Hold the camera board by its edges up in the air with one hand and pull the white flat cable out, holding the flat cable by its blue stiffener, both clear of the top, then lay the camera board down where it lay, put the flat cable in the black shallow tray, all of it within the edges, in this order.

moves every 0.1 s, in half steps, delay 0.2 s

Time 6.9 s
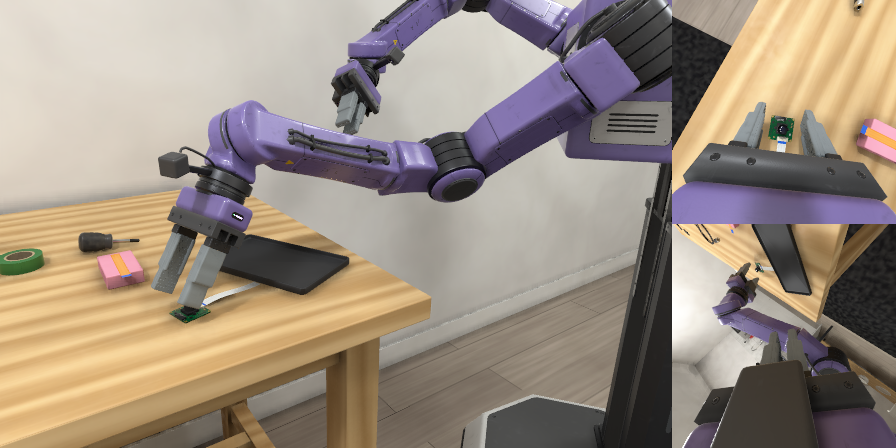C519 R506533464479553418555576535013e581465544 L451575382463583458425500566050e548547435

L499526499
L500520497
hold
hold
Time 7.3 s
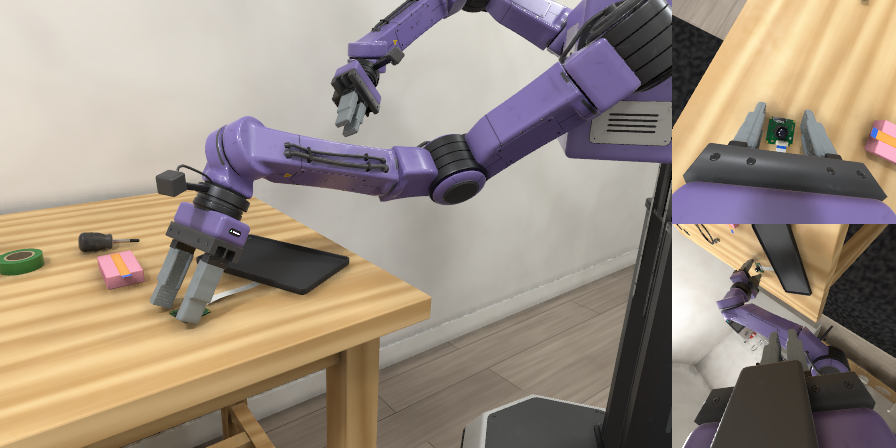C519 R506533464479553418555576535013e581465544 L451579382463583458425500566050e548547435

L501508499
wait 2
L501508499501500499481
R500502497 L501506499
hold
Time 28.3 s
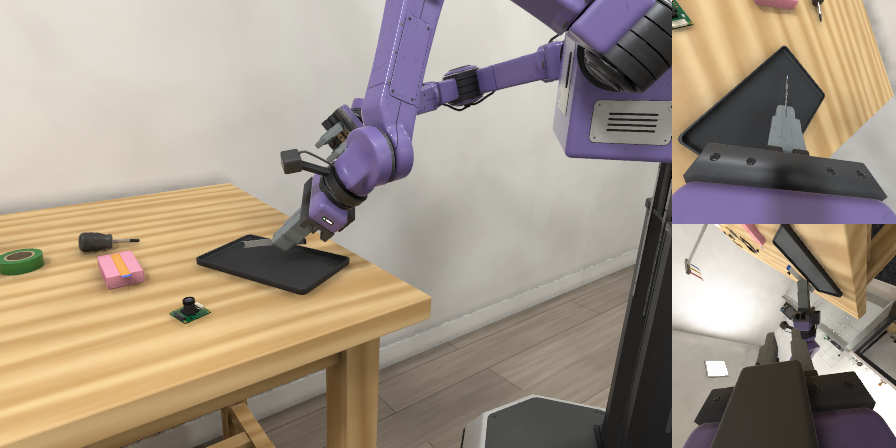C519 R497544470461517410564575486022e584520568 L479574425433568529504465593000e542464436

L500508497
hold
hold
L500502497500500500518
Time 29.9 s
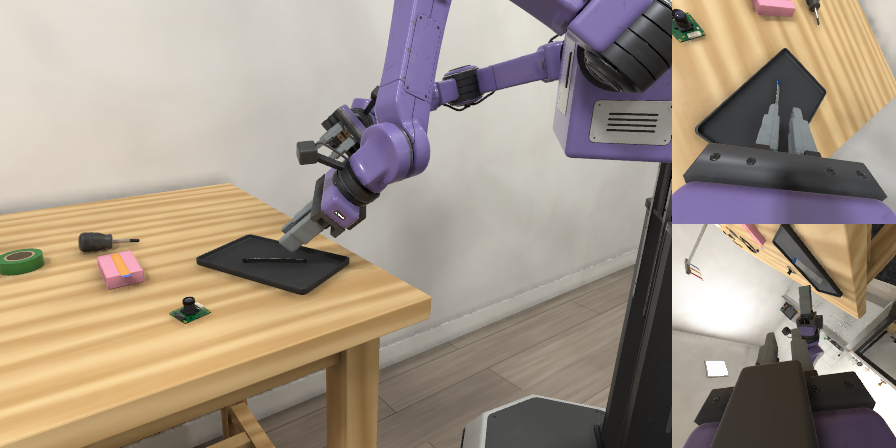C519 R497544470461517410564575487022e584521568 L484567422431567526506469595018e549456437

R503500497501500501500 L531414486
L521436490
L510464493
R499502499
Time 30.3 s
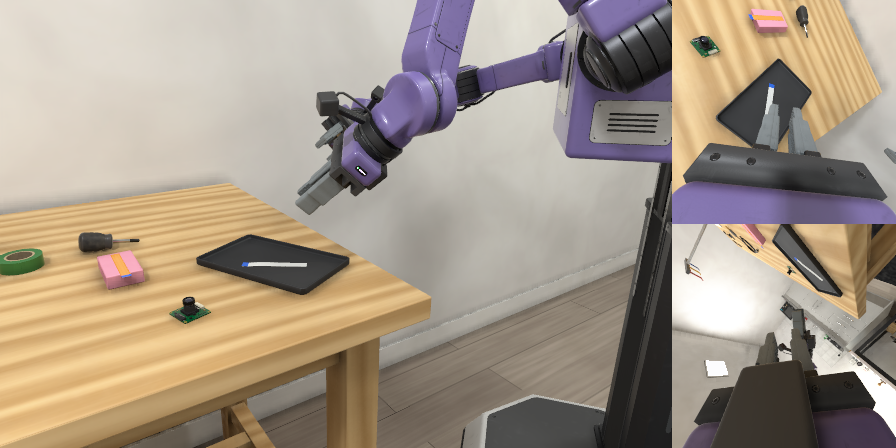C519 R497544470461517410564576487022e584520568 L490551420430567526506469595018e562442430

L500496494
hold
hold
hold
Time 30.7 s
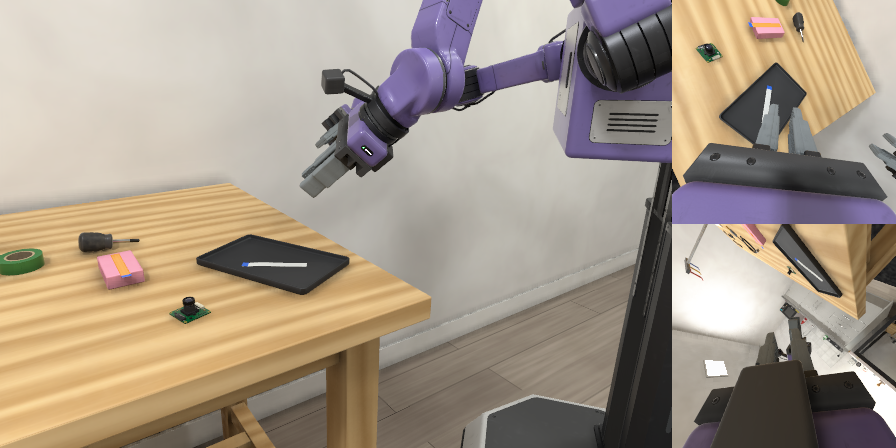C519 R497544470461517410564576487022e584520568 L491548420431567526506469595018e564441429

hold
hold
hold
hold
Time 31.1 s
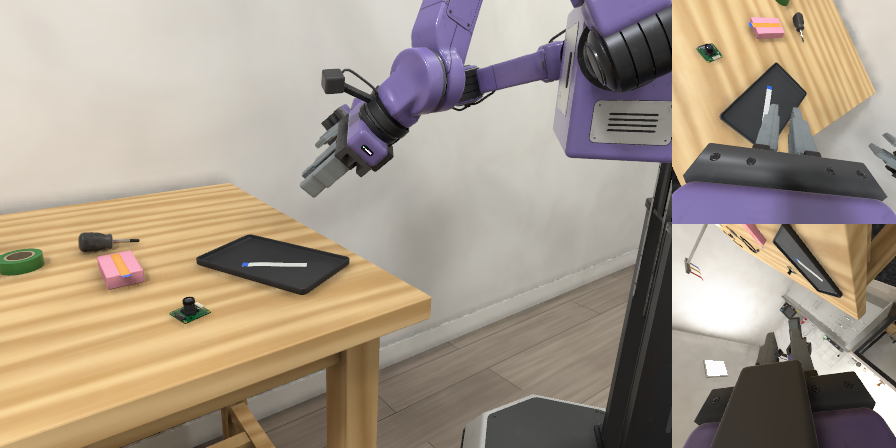C519 R497544470461517410564576487022e584520568 L491548420431567526506469595018e564441429

hold
hold
hold
hold
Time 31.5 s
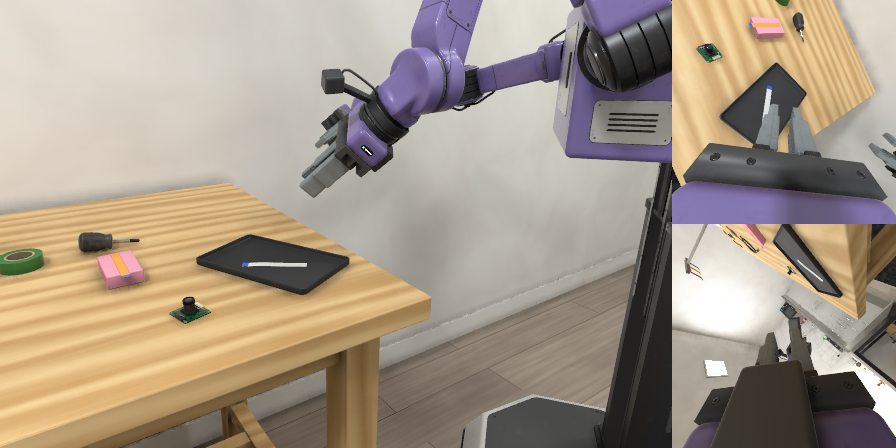C519 R497544470461517410564576487022e584520568 L491548420431567526506468595018e564441429

done
